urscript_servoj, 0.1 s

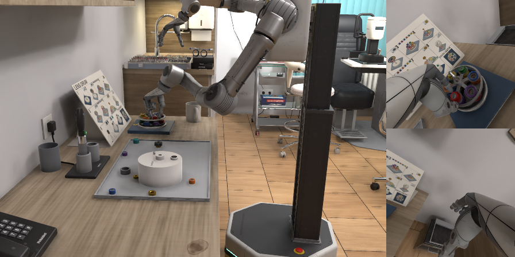R joints 71 77 -61 106 -113 69 -126, 634 -297 379, 0 0 -100, 100 -8 0, 104, tips 9 -10 133, 25 112 135, 7 113 135, -11 113 131. L joints 28 21 -48 98 10 -73 47, 627 71 80, -2 0 -100, -98 19 2, 15, tips 15 -29 134, 17 -71 136, 7 -48 69, -12 -46 61. Torso joints 809. Base. Camera 118 1794 574, 18 -94 -30, -98 -19 1
servoj([1.2325, 1.3378, -1.0560, 1.8441, -1.9768, 1.2072, -2.1911]) # right
rq_move(0) # right
set_thumb([0.009, -0.010, 0.133]) # right
set_index([0.025, 0.112, 0.135]) # right
set_middle([0.007, 0.113, 0.135]) # right
set_ring([-0.011, 0.113, 0.131]) # right
servoj([0.4937, 0.3687, -0.8389, 1.7043, 0.1662, -1.2792, 0.8265]) # left
rq_move(219) # left
set_thumb([0.015, -0.029, 0.134]) # left
set_index([0.017, -0.071, 0.136]) # left
set_middle([0.007, -0.048, 0.069]) # left
set_ring([-0.012, -0.046, 0.061]) # left
set_torso([0.809])
set_base([0.000, 0.000, 0.0000])

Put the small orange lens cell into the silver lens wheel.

servoj([0.4939, 0.3691, -0.8383, 1.7075, 0.1667, -1.2819, 0.8264]) # left
rq_move(220) # left
set_index([0.016, -0.072, 0.136]) # left
set_middle([0.007, -0.046, 0.077]) # left
set_ring([-0.012, -0.045, 0.068]) # left
